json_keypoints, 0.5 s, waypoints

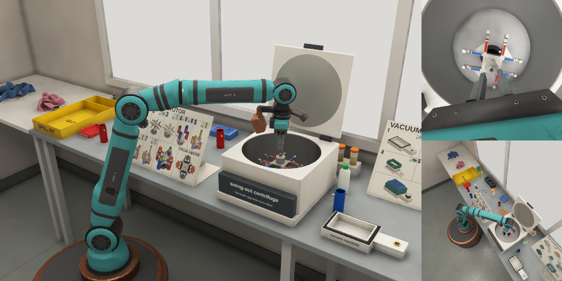R 606 -492 1017, 0 0 -100, -83 -55 0, 24. Base. Camera -587 -1414 1773, 60 67 -44, 73 -68 -3
{"arm": {"points": [606.0, -492.0, 1136.6, 624.4, -479.3, 1016.6, 587.3, -503.9, 1016.6]}, "base": [0.0, 0.0, 0.000]}

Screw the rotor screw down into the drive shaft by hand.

{"arm": {"points": [606.4, -493.5, 1109.8, 624.8, -480.8, 989.8, 587.7, -505.3, 989.8]}, "base": [0.1, -0.1, 0.000]}
